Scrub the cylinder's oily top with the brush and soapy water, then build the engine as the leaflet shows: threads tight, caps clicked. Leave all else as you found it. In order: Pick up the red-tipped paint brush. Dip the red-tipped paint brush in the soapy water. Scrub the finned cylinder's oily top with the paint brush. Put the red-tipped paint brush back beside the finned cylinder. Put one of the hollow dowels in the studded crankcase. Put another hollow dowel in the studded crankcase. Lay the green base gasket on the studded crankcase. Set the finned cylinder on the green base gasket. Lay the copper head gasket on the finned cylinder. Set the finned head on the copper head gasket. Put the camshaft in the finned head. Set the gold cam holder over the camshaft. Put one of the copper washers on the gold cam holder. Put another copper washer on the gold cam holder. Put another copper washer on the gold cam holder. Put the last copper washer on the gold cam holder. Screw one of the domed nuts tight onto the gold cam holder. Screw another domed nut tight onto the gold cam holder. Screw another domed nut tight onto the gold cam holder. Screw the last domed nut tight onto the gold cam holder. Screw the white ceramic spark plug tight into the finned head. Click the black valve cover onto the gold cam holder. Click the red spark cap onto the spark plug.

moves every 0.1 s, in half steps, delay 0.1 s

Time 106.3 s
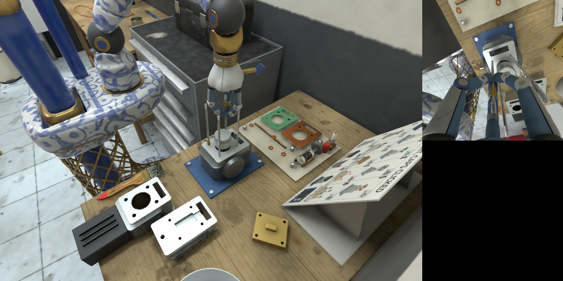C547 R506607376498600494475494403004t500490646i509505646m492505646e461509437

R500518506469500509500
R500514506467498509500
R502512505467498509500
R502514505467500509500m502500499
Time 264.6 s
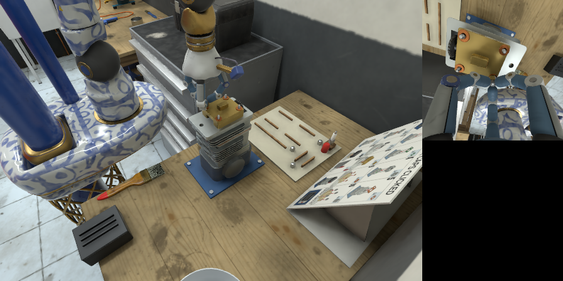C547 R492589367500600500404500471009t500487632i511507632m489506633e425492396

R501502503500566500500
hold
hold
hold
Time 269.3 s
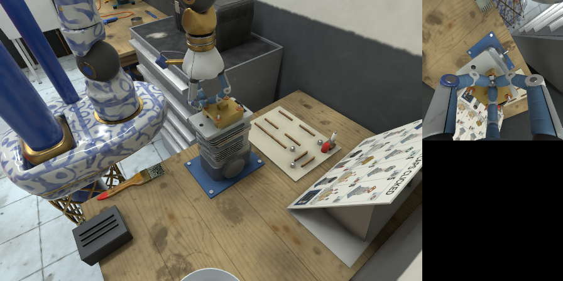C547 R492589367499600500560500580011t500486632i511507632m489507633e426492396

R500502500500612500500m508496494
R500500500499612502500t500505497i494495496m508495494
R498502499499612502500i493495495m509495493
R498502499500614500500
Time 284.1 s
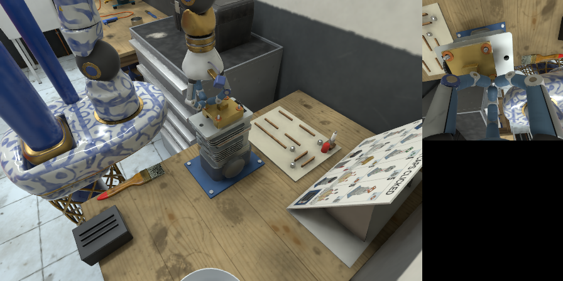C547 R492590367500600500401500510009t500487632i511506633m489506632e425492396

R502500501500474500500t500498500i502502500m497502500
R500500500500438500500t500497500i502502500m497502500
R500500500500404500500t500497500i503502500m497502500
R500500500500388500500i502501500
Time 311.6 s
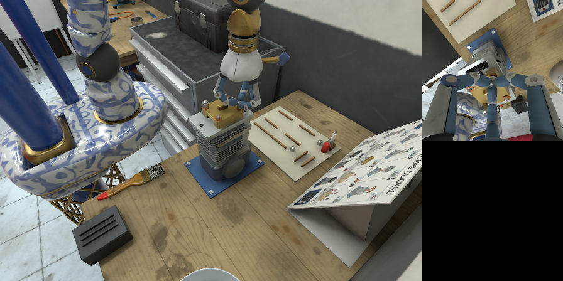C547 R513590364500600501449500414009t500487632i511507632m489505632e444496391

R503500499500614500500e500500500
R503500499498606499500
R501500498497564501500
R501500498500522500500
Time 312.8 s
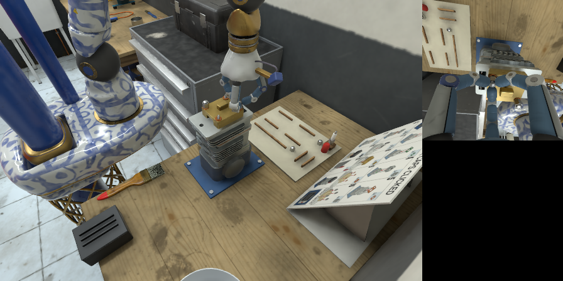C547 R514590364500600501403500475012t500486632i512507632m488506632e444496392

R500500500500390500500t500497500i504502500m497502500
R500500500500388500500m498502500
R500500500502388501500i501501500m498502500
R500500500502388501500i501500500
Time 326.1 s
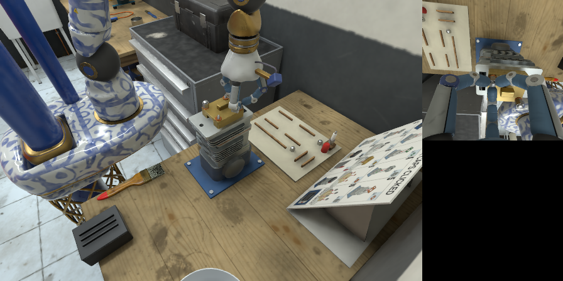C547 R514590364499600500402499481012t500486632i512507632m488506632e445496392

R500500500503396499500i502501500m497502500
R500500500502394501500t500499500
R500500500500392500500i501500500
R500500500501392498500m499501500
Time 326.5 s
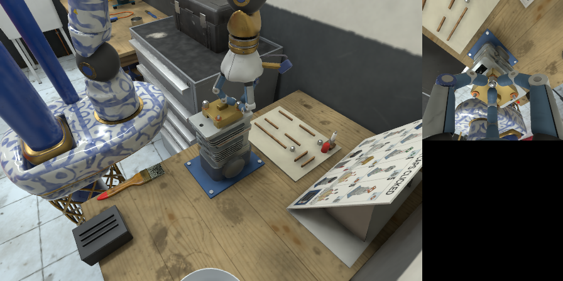C547 R514590364499600501441500419019t500482632i515509632m485508632e445496391

R498498499501394498500t500499500
R498500499500394500500
R500500500502392501500t500499501i500500501e499500487
R500500500502392501500
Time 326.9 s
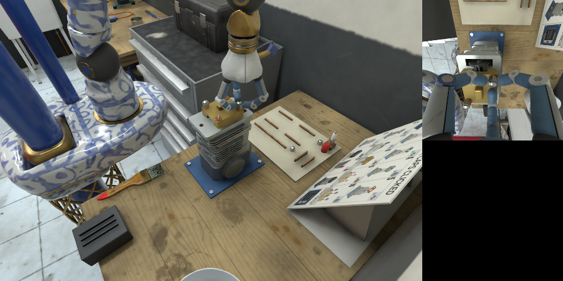C547 R513590364499600500519500402021t500482632i516509632m484509632e444496390

R501500498500394500500
R500500500500394500500
R500498500502392501500
R500498500503392499500
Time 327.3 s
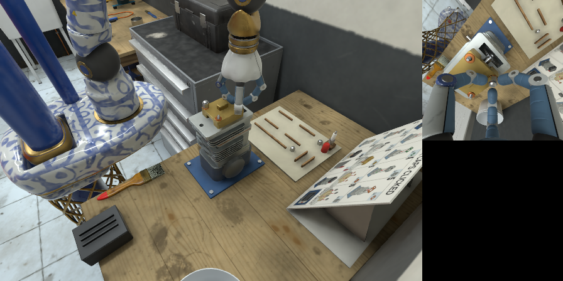C547 R513590364499600499585500447021t500481633i516509633m484509632e443496388

R500500500503392499500
R500502500500394500500
R502500501500394500500
R502500501500392500500
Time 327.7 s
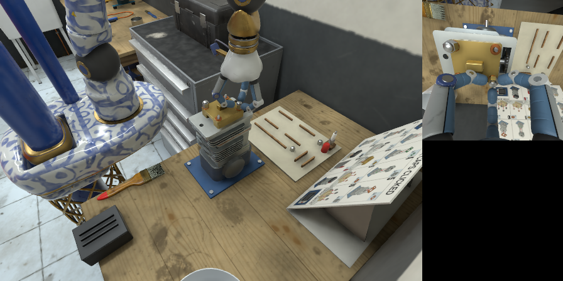C547 R513590364499600500597501525021t500482633i516509633m484509632e443496387

R500500500501392498500
R500500500503400499500
R500498500500438500500
hold
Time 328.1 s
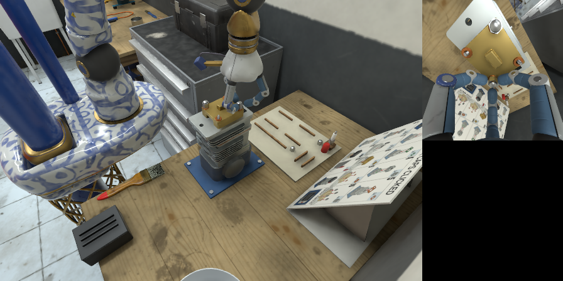C547 R514590364500600500549500587021t500482633i516509633m484509632e442496385

R500500500500498500500
hold
hold
R500500500500502500500t500503500i497498500m502499500
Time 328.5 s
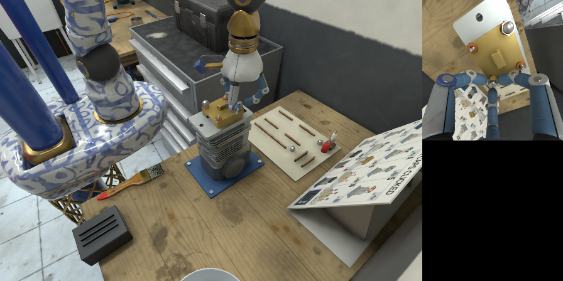C547 R514590364500600500541500591021t500482633i516509633m484509632e442496385

R500500500500504500500t500505500i495497500m504498500
R500500500500508500500t500505500
R500500500500518500500t500505500i495497500m504498501e498502495
R500500500500554500500t500504500i500500499m504498500
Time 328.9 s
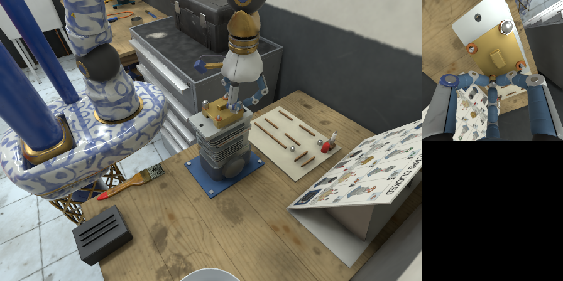C547 R514590364500600500544500590014t500486633i513507633m487508632e442496385

R500500500499590502500t500499500m504498500
R500500500499604502500t500501498i495498497m502498498
R500500500500608500500t500504496i491495495m505496495
R498500499498608499500t500508495i489494493m508495493
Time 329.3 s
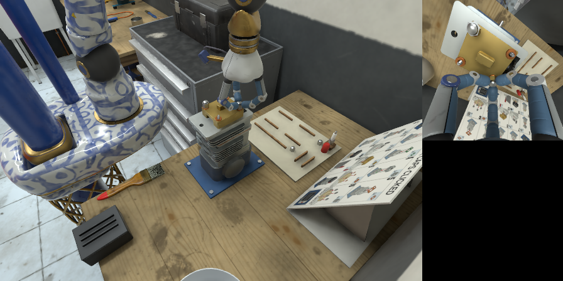C547 R514590364499600500586501551012t500486633i513507633m489507633e442496386

R498500499497608501500
R500500500499608502500
R500500500500608500500t500506496i491493493
R500500500500608500500i491493494
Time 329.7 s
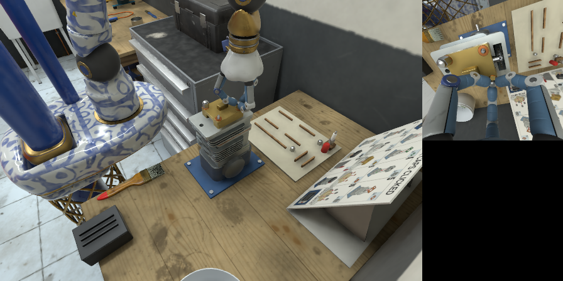C547 R513590364499600500596501471009t500488632i511507633m489506632e443496388

R500500500500608500500
R500500500498608499500e500500500
R500502500497608501500
R500502500499608502500
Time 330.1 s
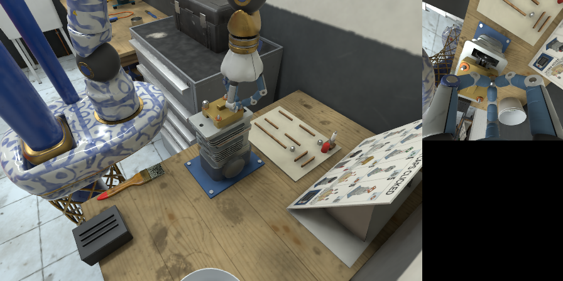C547 R513590364499600500544500410009t500487632i511507633m489506632e443496389

R500502500500608500500
R500502500498608499500
R500500500498608499500
R500500500500608500500i492492494m509497494
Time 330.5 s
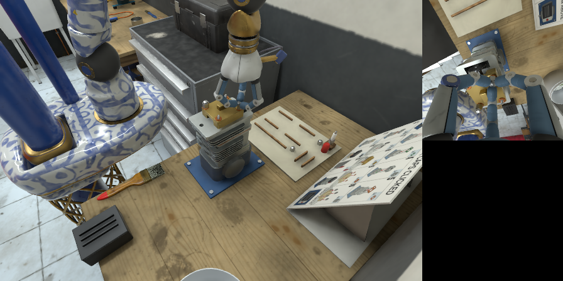C547 R513590364499600500464500407009t500487632i511507633m489505632e444496390

R500502500500608500500
R502502501499608502500
R502502501499602502500
R503502499500562500500
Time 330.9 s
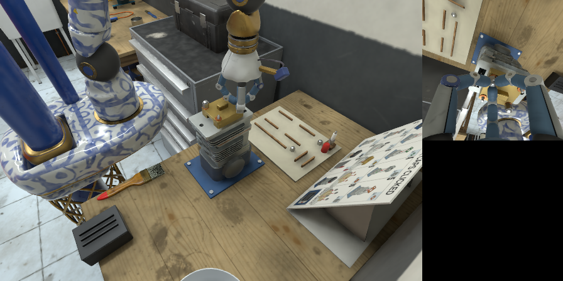C547 R513590364500600501407500463010t500487632i511507633m489506632e445496392

R501502498500522500500
hold
hold
R501502498500498500500t500505497i493494495m506496495
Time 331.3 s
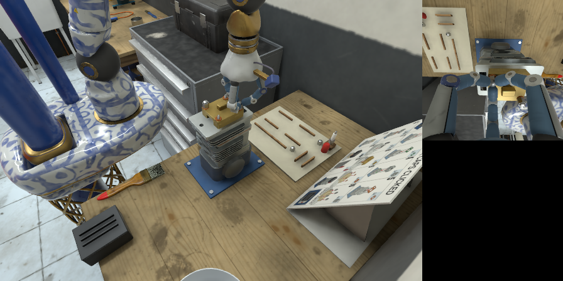C547 R513590364500600501400500490010t500487632i512506633m489507632e445496393

R501502498500496500500t500502499i498498498m502499498
R501502498500488500500t500499500i501500500m499500500
R500502500500474500500t500498500i501501500m499501500
R500500500500438500500t500497500i502501500m498501500
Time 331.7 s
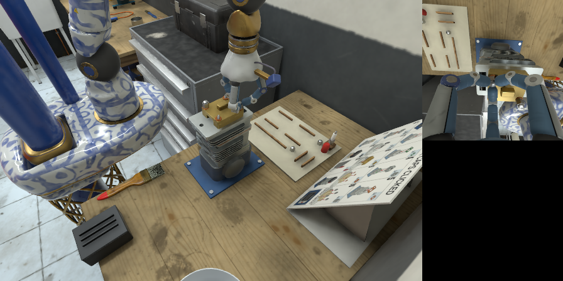C547 R514590364500600501401500484011t500487632i512506633m488507632e445496393

R500500500500404500500t500497500i503502500m498502500
R500500500500388500500t500497500m497502500e497500486
R500500500503386499500i502501500
R500498500503386499500t500499500i502501500
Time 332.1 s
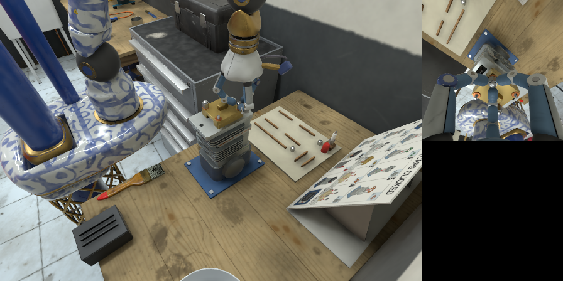C547 R514590364499600500436500423018t500483632i515508633m486508632e444496391

R500498500500386500500i501501500
R500500500500386500500
R500500500502386501500
R498498499502386501500i499500499
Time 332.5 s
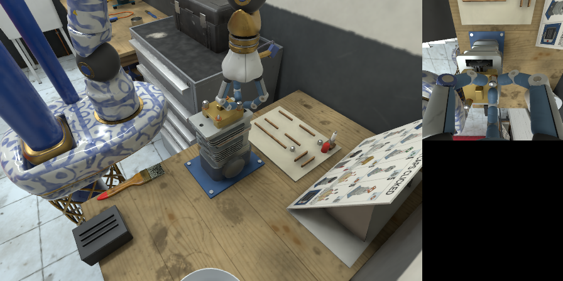C547 R513590364499600500518500402020t500482632i516509633m485509632e444496389

R500498500503386499500
R500500500503386499500
R501500498500386500500
R501500498500386500500
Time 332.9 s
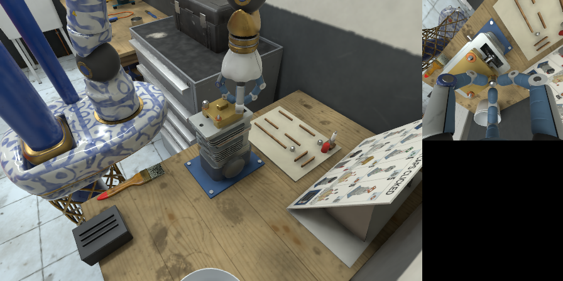C547 R513590364499600500592501460019t500482632i515509632m485509632e443496388

R500498500501394498500
R500498500500434500500
R500500500500478500500
hold
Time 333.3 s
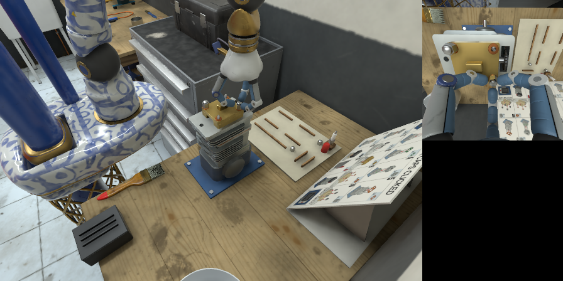C547 R513590364499600499599501510019t500482632i515509632m485509632e443496387

hold
Rt500503500i498499500m502499500
R500500500500502500500t500505500i496498500m504497500
R500502500500506500500i496498500
R500502500500514500500t500504500i496497500m504497500
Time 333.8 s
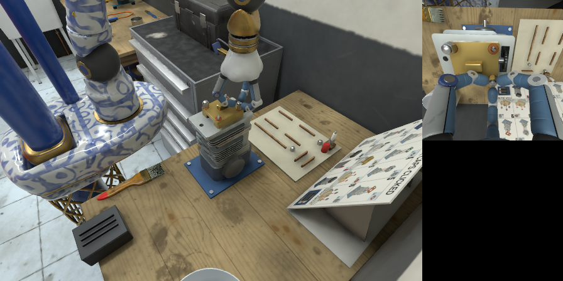C547 R514590364500600499600500510015t500485632i514508632m486508632e443496387

R500500500499548502500t500499500i501500500m504498500
R500500500499582502500t500503498i495497497m505497497
R500502500500598500500m504497496e501500498
R499502502500602500500i494498497
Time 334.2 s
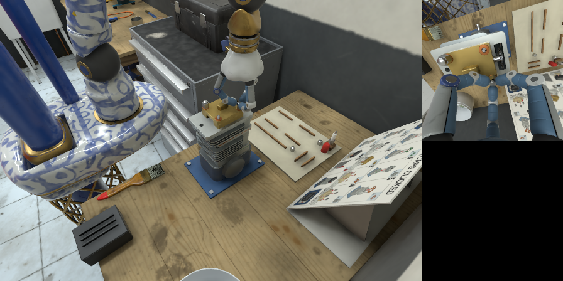C547 R514590364499600499597501475012t500486633i513507632m490507633e443496388

R500504500500602500500m503496497
R500504500500600500500i494499497m503496497
R500502500499602502500t500503498
R500502500499602502500
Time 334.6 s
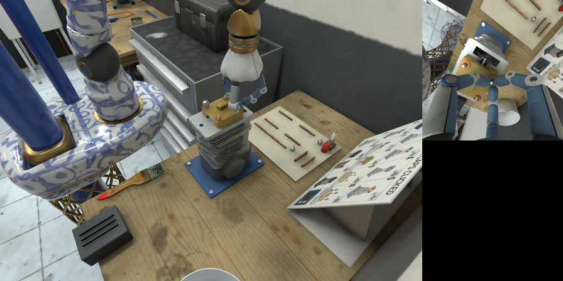C547 R513590364499600500553501415010t500487632i512506632m490507632e443496389

R499502502498602499500t500505497i493498496m504493496
R499502502498600499500
R499504502500586500500t500507496i491498495m505490495
R500504500499572502500
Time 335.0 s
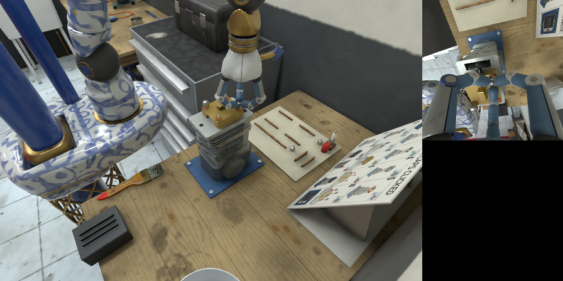C547 R513590364500600500480500402011t500486632i512506632m489507632e444496390

R500502500499560502500t500506496i490498494m508493493
R500502500500550500500
R500502500500544500500t500507496i489497493m509493493
R500502500500540500500t500508495i488496492m510492492
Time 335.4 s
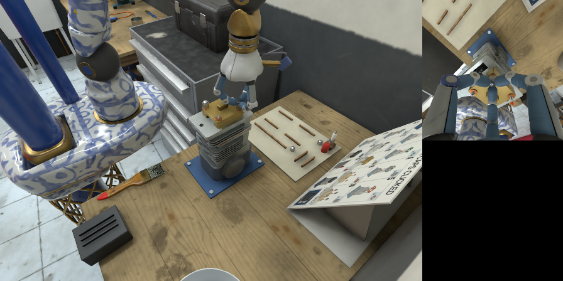C547 R513590364499600501438500421010t500487632i512506632m489506632e444496391

R500502500500538500500
R500502500500534500500t500509494i487496491m511491490
R500502500500522500500
Ri485495490m512490490
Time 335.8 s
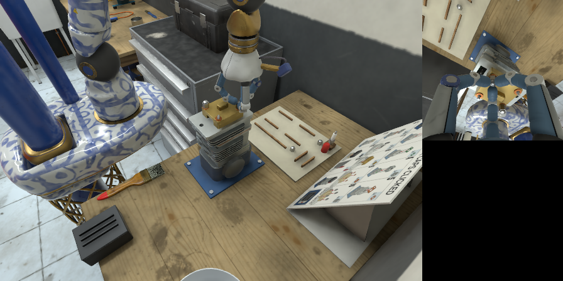C547 R513590364500600501419500441010t500487632i512506632m489506632e444496392

Rt500510493i485495489m513490489
hold
Rt500508495i487496492m511492492
Rt500503498i495498497m504497497
Rt500499500i501500500m499500500
Rt500498500i501501500m499501500
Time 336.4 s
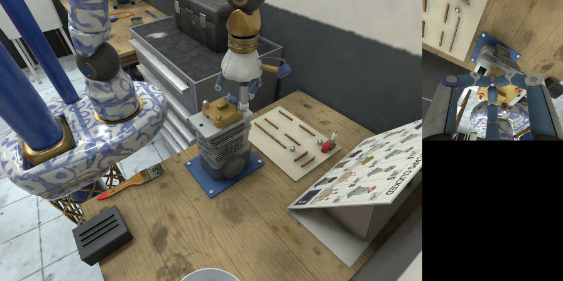C547 R513590364500600501417500444010t500487632i512506632m489506632e444496392

Rt500497500i502501500m498501500
Rt500497500i503502500m497502500
Rt500497500
Rm497502500
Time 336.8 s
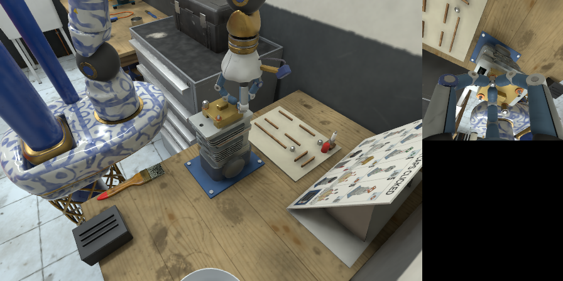C547 R513590364500600501417500444014t500484632i513507632m487507632e444496392

Ri501501501m498501501
Rt500499501i501501501
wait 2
Ri500501500
R500500500500496500500t500501500
R500500500500488500500
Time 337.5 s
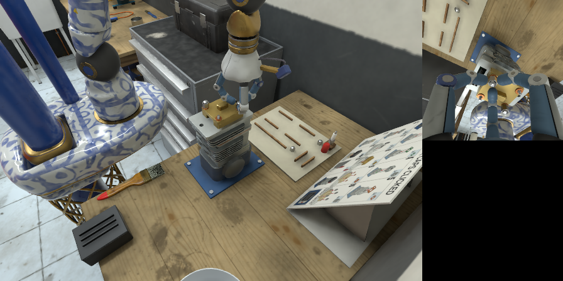C547 R513590364500600501417500444020t500482633i515508632m485509633e444496392

R500500500500478500500
R500498500500450500500
R500498500500424500500
R500498500500414500500e496500488
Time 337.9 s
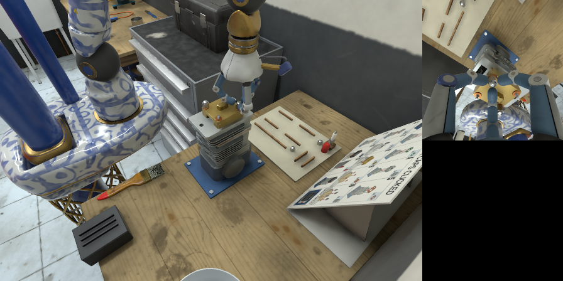C547 R514590364499600501437500423019t500483633i515509632m485509633e444496391

R500498500500412500500
R499498497500412500500
R500498500502418501500
R500498500502450501500
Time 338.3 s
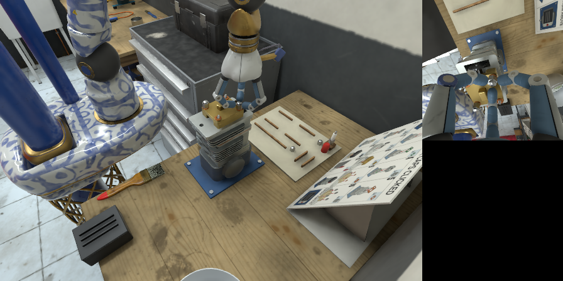C547 R513590364499600500490500400019t500483633i515509632m485509633e444496390

R500500500
R500500500500498500500
hold
Rt500503500i498499500m503499500
